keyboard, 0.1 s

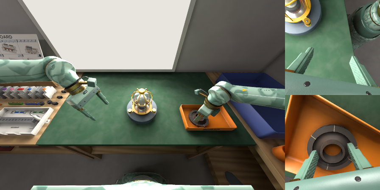R 332 498 269, 1 100 0, 76 -1 65, 64. L -195 371 236, 40 90 -16, -37 0 -93, 80. Base. Head 0 49. Camera 526, 0 75 66, 100 0 0

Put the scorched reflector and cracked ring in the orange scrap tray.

R> r5
